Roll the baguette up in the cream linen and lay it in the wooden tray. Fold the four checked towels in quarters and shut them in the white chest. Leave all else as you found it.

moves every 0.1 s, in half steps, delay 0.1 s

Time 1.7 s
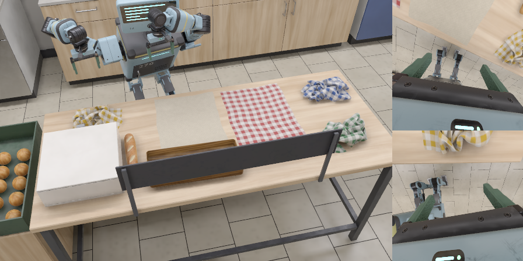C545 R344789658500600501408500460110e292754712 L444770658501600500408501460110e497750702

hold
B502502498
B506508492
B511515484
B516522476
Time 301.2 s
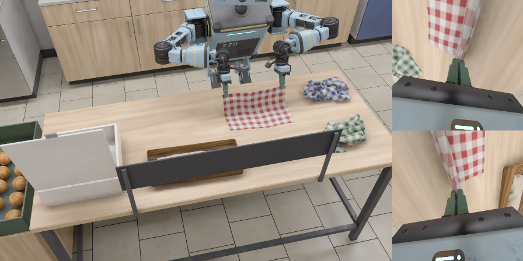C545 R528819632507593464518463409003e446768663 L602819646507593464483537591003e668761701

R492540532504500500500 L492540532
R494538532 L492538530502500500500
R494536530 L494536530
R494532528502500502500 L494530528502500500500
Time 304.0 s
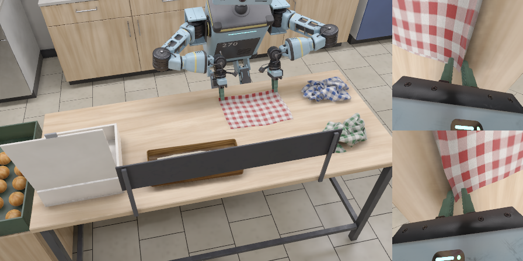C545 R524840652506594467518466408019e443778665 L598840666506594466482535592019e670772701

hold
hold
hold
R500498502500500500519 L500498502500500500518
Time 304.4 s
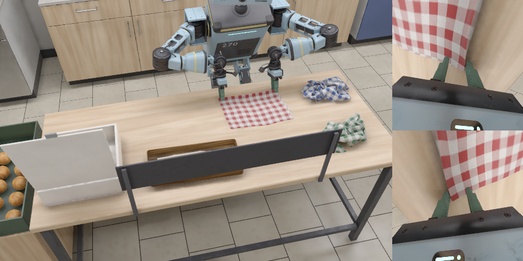C545 R524840652506594467518466408038e443778665 L598840666506594466482535592038e670772701

L500496502
R500488502 L500488502502500500500
R498474502502500500500 L500476502504500500500
R498466502504500500500 L500466504504500500500
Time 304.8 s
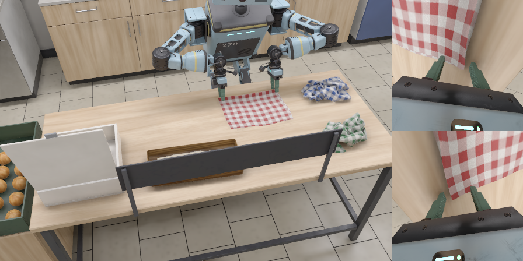C545 R524839652506594467518466408057e443778665 L598839667506594467482534592056e670771701

R500464504504500500500 L500464504504500500500
R500472502504500500500 L500472502504500500500
R500488502
R500498500
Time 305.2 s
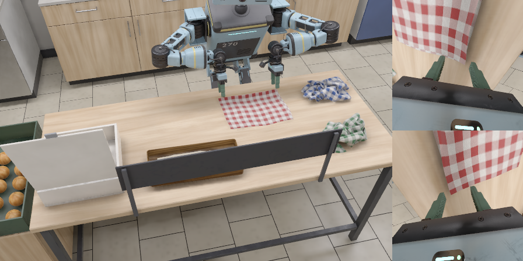C545 R524831653506595470518469407057e442774666 L598831668506595470482531593056e670768702

hold
hold
R504492500504512498500 L501492490504510500500
R508484498510524497500 L501480476510522499500
R514474497512528497500 L506468456512528497500
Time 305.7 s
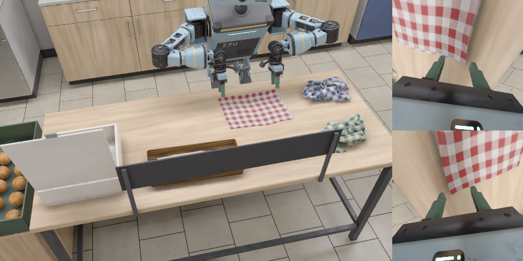C545 R524831653506595470517470406057e443774665 L598831667506595470483530594056e670767702

R520468497512528497500 L507460442512528495500
R524464495512528497500 L508456430512528495500
R526464493512528497500e531478486 L508456426512530497500e475476485
R528472496514528495500e527480487 L508464426512530497500
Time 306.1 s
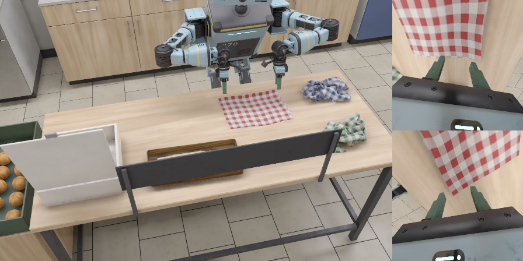C545 R528824652503598479494479402057e448771662 L600823655504598479506521598056e668763700

R528480498512528495500 L508476432512528497500
R526492497510530497500 L501492440510530497500
R526500497508532498500 L495500442506532498500
R524506499508532500500 L489506443506532498500
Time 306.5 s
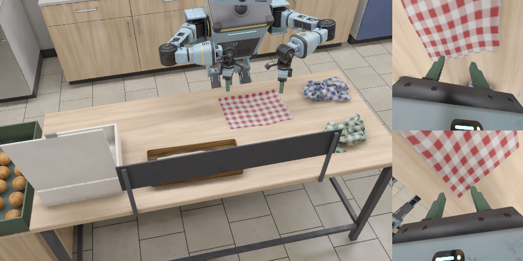C545 R533820652503599486475487404057e454768659 L601817642502599487525512596056e661761695

R524506499508532500500 L481508443506532500500
R526508499508530498500 L475510443506532500500
R528510500506530498500 L473512444506532498500e438504465
R528512502506532498500 L469514448506532498500
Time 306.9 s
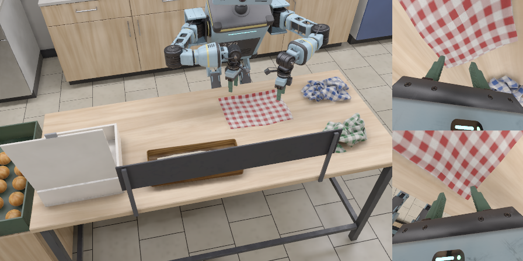C545 R539821652500600493450494414057e461769657 L597819628500600493550506586056e651764688

R528512504508532498500 L467514452506532500500
R530512504508532498500 L466516458506532500500
R532512504506532500500 L466516464506532498500
R534516508502532498500 L463520472502534498500
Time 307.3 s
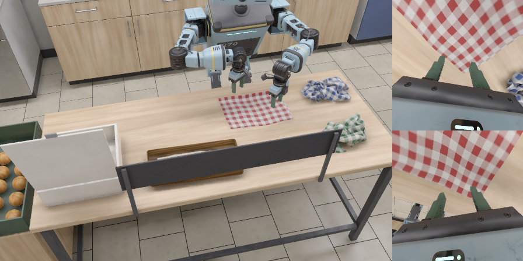C545 R546824652500600498430499428057e468771655 L590822617499600499570501572056e636766681

R538520508498534498500 L461522476500534500500
R544524508496534498500e540504494 L459526478500534500500
R548526509496534498500 L455530478500534500500
R544528508496534498500 L457530478498534500500
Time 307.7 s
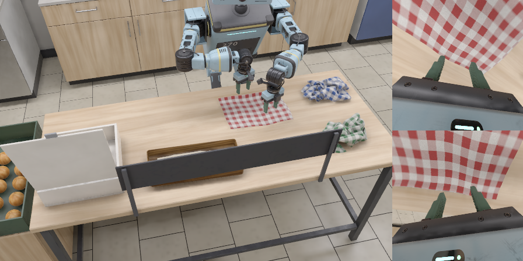C545 R554828654501600498414499448057e476773653 L581827612500600501586500552056e623770678

R540528508496534498500 L461530482498534500500
R532518506496534498500 L473520486498534500500
R520510503496532498500 L480514493500532500500
R508506500496520498500 L490506495500520500500
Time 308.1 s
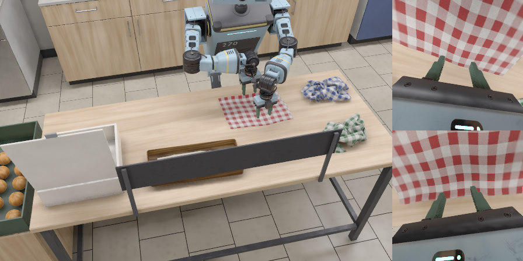C545 R563833656501600495404499472057e484775653 L573833608500600500596500528056e610774677

hold
hold
hold
R498512500 L500512500
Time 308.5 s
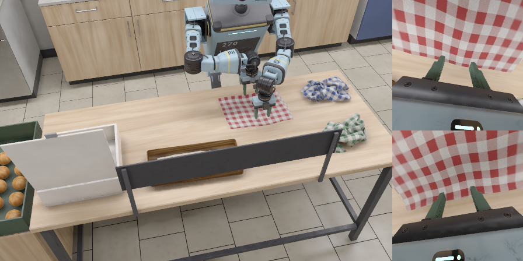C545 R564834656501600493402500481057e485776653 L572834608500600500598500519056e607775677

R494526500 L500526500
R492534498 L500536500
R492534498e494512500 L500536498
R494528500 L500528500
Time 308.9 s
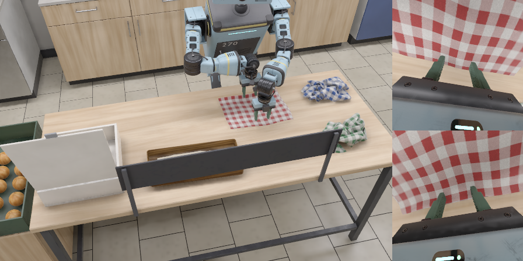C545 R563838656501600493402500481057e484778653 L572839608500600500598500519056e606778677

R498518500 L500518500
R500510500 L502508498
R500508500 L500508500
hold
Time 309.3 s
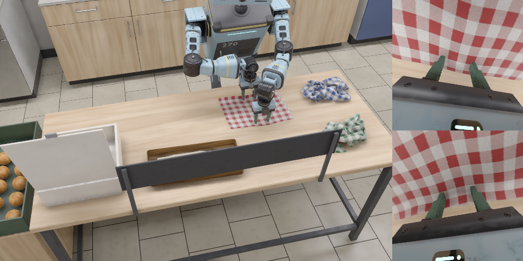C545 R562843655502600493402500481057e484780653 L572843608500600500598500519056e606781677

R500506500
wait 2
R500504502502500500490 L500504500500500500490
R500504502502500500490 L500504498500500500490
R500504502500500500490 L500504498500500500490
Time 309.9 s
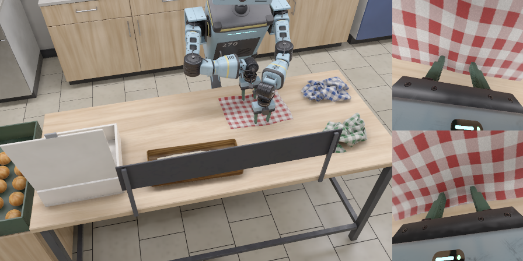C545 R562843656501600493402500481049e484780653 L572843608500600500598500519056e606781677

R500504502500500500490 L502504498
R500504504500500500490 L502504496
R500504504500500498490
R500504504502500500490 L500504496500500500490
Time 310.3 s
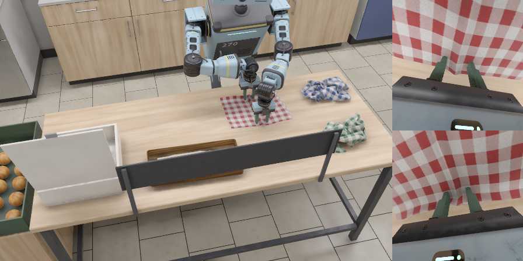C545 R562843656501600492402500481030e484780653 L572843607500600500598500519046e605781677

R500504504502500500490 L502504496500500500490
R500504506502500500490 L502504496500500500490
R498504506502500500491 L502504494500498500490
R500504506502500500492 L500504496498498500490
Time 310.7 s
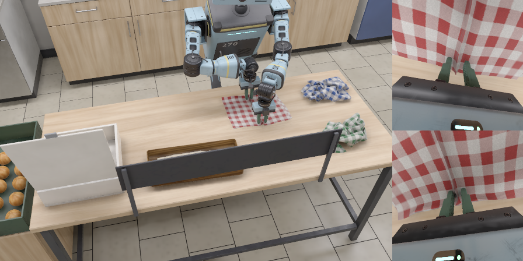C545 R562843656501600493402500481010e484780653 L572843607500600501598500519026e604781677

R500504504500500500495 L500504496498500498490
R500504504 L502504496500500498492
R498504504 L502504498500500500492
hold
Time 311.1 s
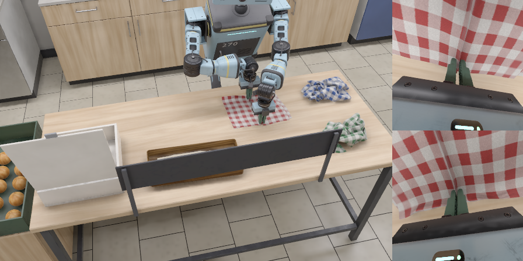C545 R562843657501600492402500481002e484780653 L572843607500600500598500519007e602781677

L502504498500500500495
R498504502502500500490 L502504498
hold
hold
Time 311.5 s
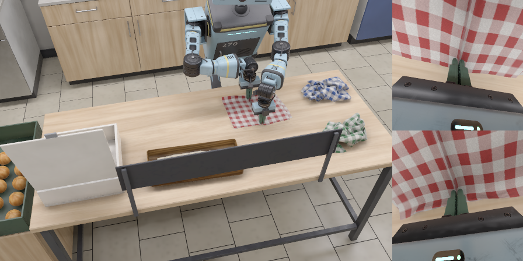C545 R562843657502600492402500481002e484780653 L572843607500600501598500519003e602781677

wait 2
R500502502 L502502498
R500498502 L502498498
R500494502 L500492500
R500486502 L500486500
R500476502 L500476502
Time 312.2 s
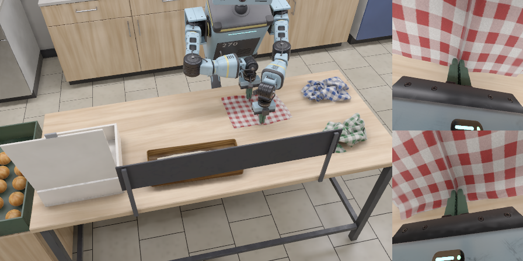C545 R562842657501600493402500481002e484780653 L572842607500600500598500519003e603781677

R500468502 L500468504
R500460504 L500460504e520470499
R500456504 L500456506
R500460504e500472500 L500460506
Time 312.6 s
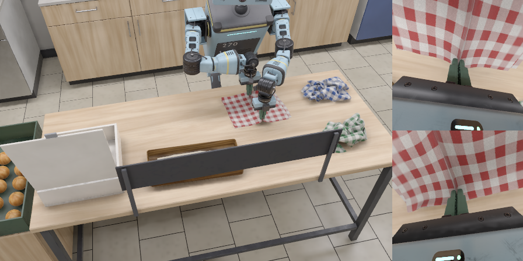C545 R562835657502600493402500481002e483777652 L572835607500600500598500519003e606776677

R500472504 L498472504
R500488502 L498486502
hold
hold
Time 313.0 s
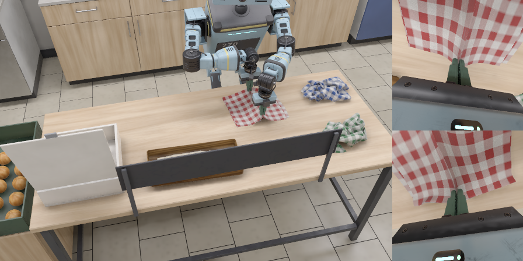C545 R562830658501600493402500481002e483773652 L571829608500600500598500519003e608772677

hold
R496490500500498500500 L498492500
R490478499 L494480502500498500500
R484464501500498500500 L488464503
R480454505500496500500 L484454503500498500500
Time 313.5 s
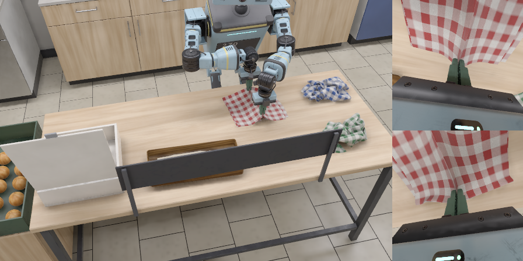C545 R561828658501600493402500481002e482772653 L571828608500600500598500519003e607771677

R480450503 L482448503
R480450503 L484450503500498500500
R484462503500498500500 L488462501500496500500
R488474501 L490474501
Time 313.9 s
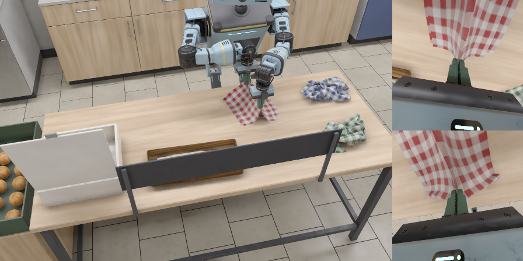C545 R557817658502600493402500479002e478767653 L567817609500600500598500521003e604766677

R494486500502498502500 L496486500
R498496500
hold
hold
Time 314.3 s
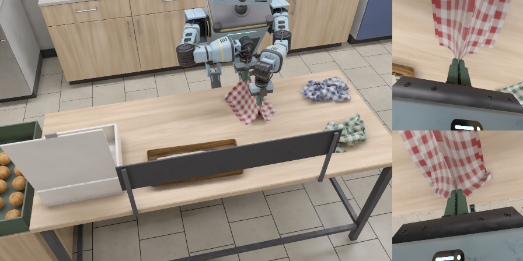C545 R555813658501600494403500478002e477765654 L566813609500600500598500522003e602765678

hold
hold
R502514500 L500514500
R502530500 L500532500
R502550498e498522498 L502552498
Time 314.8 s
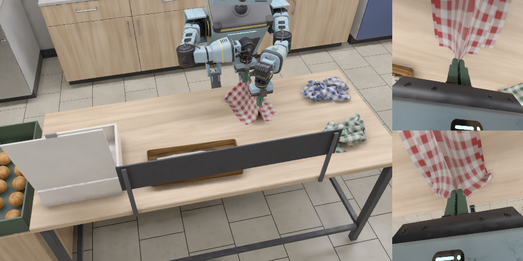C545 R555814658501600493403500478002e477766653 L566814609500600500598500522003e602765678

R500566498e496530498 L502566498
R500572498e498536498 L502572498
R500570500e498538498 L502572498
R502554500e502528500 L502554498
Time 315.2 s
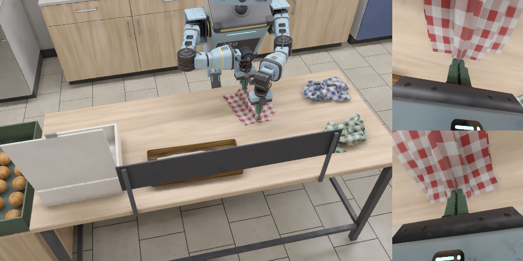C545 R555829658501600494403500477002e477772653 L567830609500600500598500522003e604772677

R502538500498500500517 L502538500500500500516
R500518498 L500516498
R500508500 L500508500
hold
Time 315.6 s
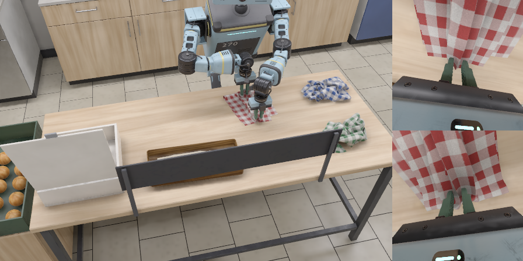C545 R555836658501600493403499477019e477777653 L567836609500600501598500522019e603777677

hold
hold
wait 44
R500500500500500500518 L500500500500500500519
hold
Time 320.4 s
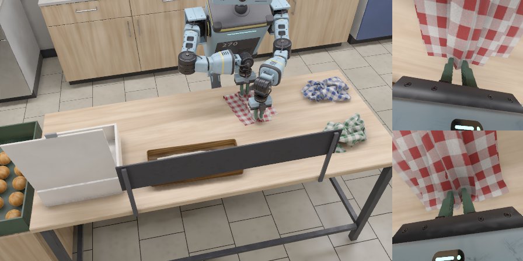C545 R556836658501600493403500477022e477777653 L567836609500600500598500522019e603777677

hold
hold
R500500500500500500519 L500500500500500500519
hold
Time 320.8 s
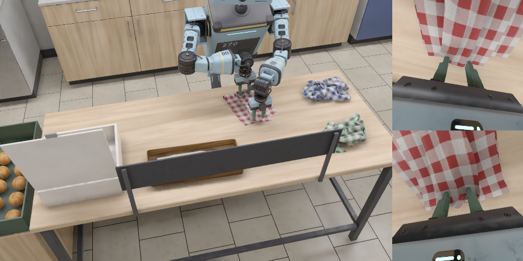C545 R556836658501600493403500477044e477777653 L567836609500600500598500522045e603777677

hold
hold
R498498500502498500500 L500498502500496500500
R494486500504486500500 L506488506500484500500
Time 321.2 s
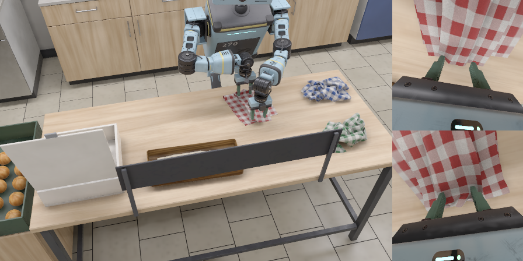C545 R556836658501600493403500477056e477777653 L567836609500600500598500522057e603777677

R488472497504472500500 L513472511500472500500
R480456495504464502500 L523456519500466500500e560466499
R472448492506464502500 L529446528500466500500
R470448492506464502500 L532450532500464500500
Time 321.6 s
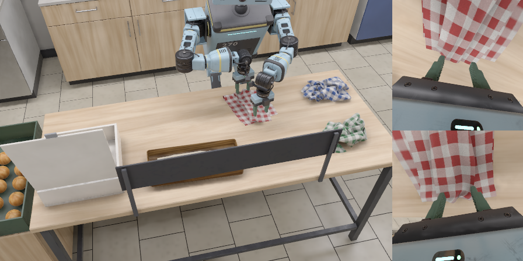C545 R552829657501600497410500457056e474774653 L571829612500600500591500542057e611773677

R470458492504466502500 L530460534500464500500
R470472494502466502500 L526472535500466500500
R470486494498468502500e478488507 L522482539498468500500
R470490494496468502500e471486508 L519488547498468500500
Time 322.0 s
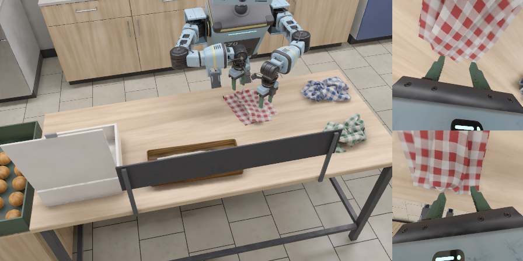C545 R546821656500600499424500435056e468770655 L577821619500600499577501564057e626767678

R468490496496468502500 L519492553498468500500
R466490496498468502500 L519492557498466502500
R466494496498468502500 L519494561498466502500
R468492496496468500500 L517490561498468500500e551482523
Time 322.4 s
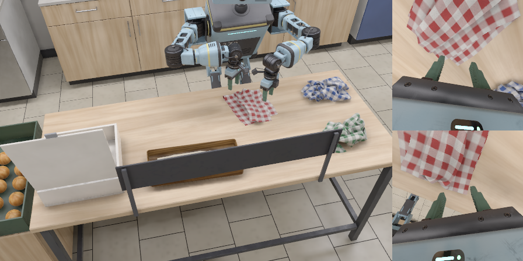C545 R538819654500600497442497419056e461768657 L581819631500600496558503581057e640764682

R468492496496468500500 L515492563498468500500e545480524
R468494498496468502500 L513494559498466502500
R472494498496466502500 L513494555498466502500
R478498497498466502500 L511498547498468500500
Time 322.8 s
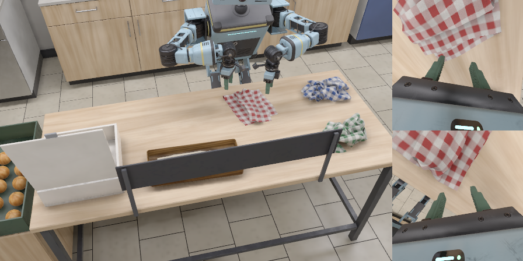C545 R532818654500600494460495408056e454769659 L584818642500600494539506592057e650760688

R482498497498468502500 L508498538498468500500
R486498499496468500500e483494509 L507498526498466500500
R490498499496470500500 L503498516498470500500
R496498498498482500500 L502500508500482500500
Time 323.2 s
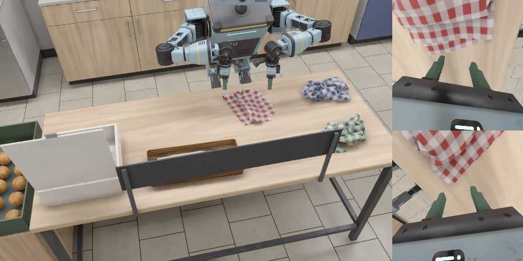C545 R528817653501600492485493401056e450768662 L586817651501600492515508599057e655759691

hold
hold
hold
R500504504502486500500 L493504510502492504505
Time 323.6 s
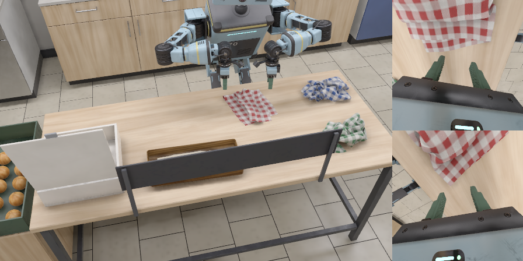C545 R528817653502600492493492401056e449768662 L586817652502600492507508599057e655759691

R502510508504472498500 L485510521504486506511
R503518514506468498500 L476518533504484506500e496500498
R505524516506466498500 L470524544506484506505e494504496
R505528518506466498500 L465528550506482506500
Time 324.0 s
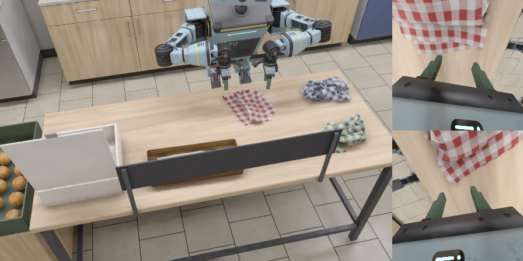C545 R528820655504600496513495401056e448770662 L582820657499600494497506600073e655759691

R505532518506466498500 L463532552506482506506
R505534514506468496500 L467532546506484506500
R503534512504470496500 L472534541506486506500
R502538508502482498500 L478538531504490504500
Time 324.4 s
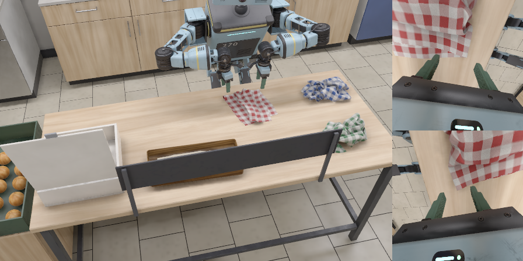C545 R529827659506600502537499407056e448775662 L575827668494600498484501599079e654763689

R504540506502494500500e506514498 L483542523
R502536502 L487538515
R502530500 L491528510
R500518500 L496516506
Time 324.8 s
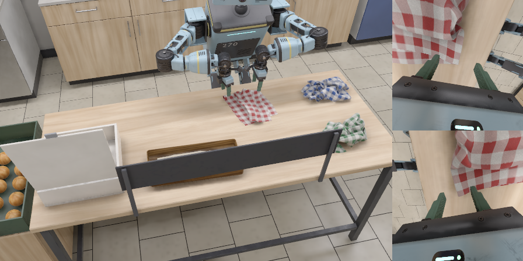C545 R530835660506600503542500409056e448779662 L572835673493600499481500598079e652768687

hold
hold
hold
R504508502500500500512 L498508500
R508516502500500500524 L494518502
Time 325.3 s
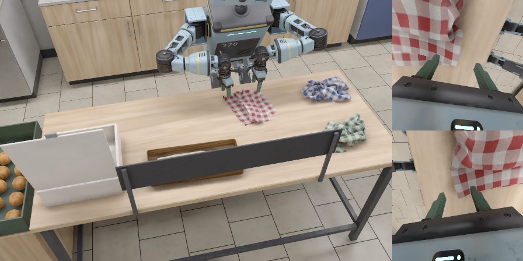C545 R530836660506600503542500409056e448780662 L571836673493600499481500598079e651769687

R508524502 L492524504
R508524502 L492524502e492506496
R506520502 L494520502
R502514500 L498514500
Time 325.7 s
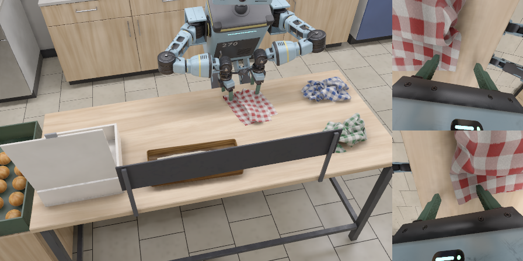C545 R532841661506600503542500409080e450782662 L570841674493600499481500598079e650771686

R500512500 L500512502
R500506500 L500506500
hold
L502504500500500500500
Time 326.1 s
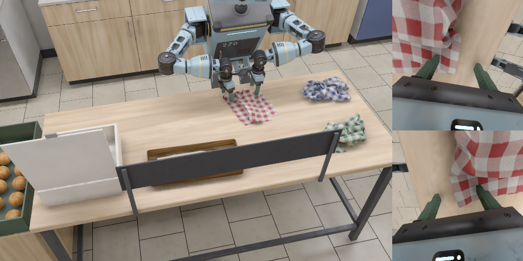C545 R532843661507600503542500409080e450783662 L569843674493600499481500598079e649772686

hold
hold
R498504500500500500492 L502504500502500500493
R498502500500500500483 L502504500502500500485
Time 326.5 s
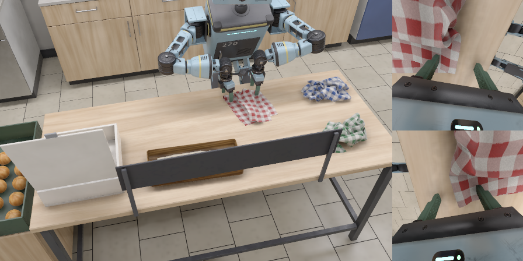C545 R532843661507600502542499409079e450783662 L569843674493600498481501598079e649772686

R498502500 L504504502
R496502500502500502492 L504504504502500500492
hold
R498502500502500500492 L502504502502500500491
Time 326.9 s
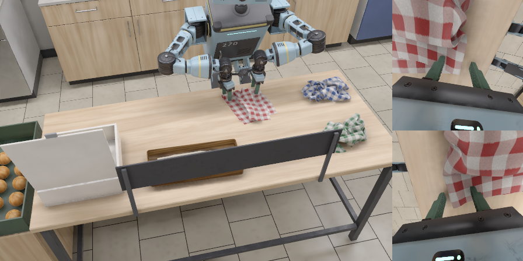C545 R531843660506600502542499409055e450783662 L570843674493600498481501598056e650772686

R498502500 L504504502
R496504500502500500490 L504504502502500500492
hold
R496502500502500500490 L502504502502500500490
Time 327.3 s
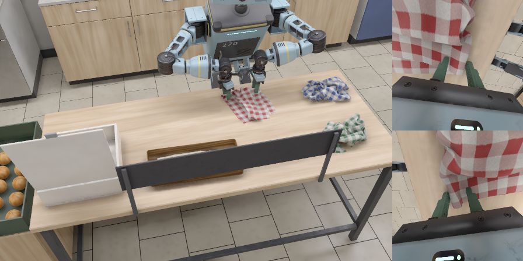C545 R531843660507600503542499409038e449783662 L570843674493600498481500598039e650772686

R496504500500500502490 L504504502
R498504500500500502493 L504504502500500500490
R498502500 L504504502500500500490
R496502500502500500490 L504504502502500498492
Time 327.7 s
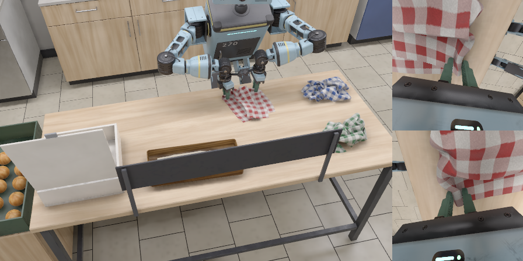C545 R531843660506600502542499409021e449783662 L571843674493600498481501598020e651772687

R496504500502500500490
R498504500502500500494 L502504500500500500494
R496504500500500500494 L504504500500500500494
hold
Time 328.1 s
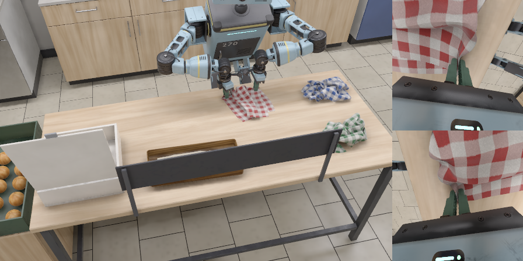C545 R530843660506600503543500409006e449783662 L571843674493600498481500598006e651772687

R498504500
hold
R498504500502500500490
hold
hold
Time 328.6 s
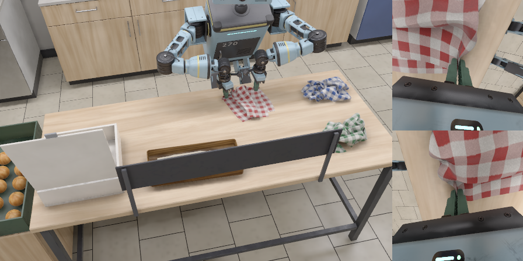C545 R530843660507600503543499410003e448783663 L571843674493600498481500598006e651772687

hold
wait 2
L502504500500500500514
L500504500500500500530
L498504498
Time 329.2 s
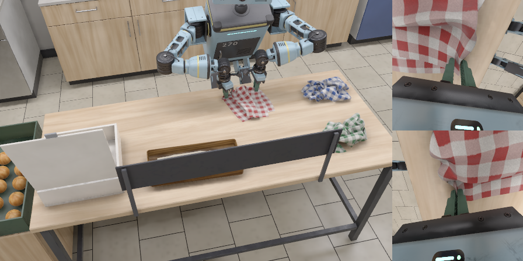C545 R530843660507600503543500410003e448783663 L572843675493600498481500598023e651772687

hold
hold
L500504498502500500517
hold
